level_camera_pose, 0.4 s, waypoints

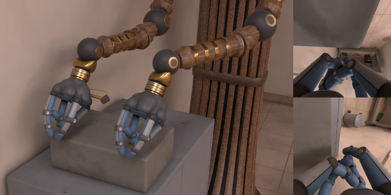R -252 578 1094, -29 80 -53, -83 -49 -28, 0, tips 0 36 117, 15 0 179, 0 18 180, 19 0 139. L -29 578 999, -35 80 -49, 85 49 18, 0, tips 0 -36 117, -18 -1 138, 0 -18 180, -15 0 179. Camera 722, 1 38 93, 100 -3 0
R437644524471580447417451472000t500500500i500500500m500500500r500500500 L493644500465580451585549518000t500500500i500500500m500500500r500500500

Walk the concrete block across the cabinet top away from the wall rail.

R437645524471580447417451472000t500499504i500500499m500497498r508500486 L493645500465580451585549518000t500502504i492501486m500502499r499500500
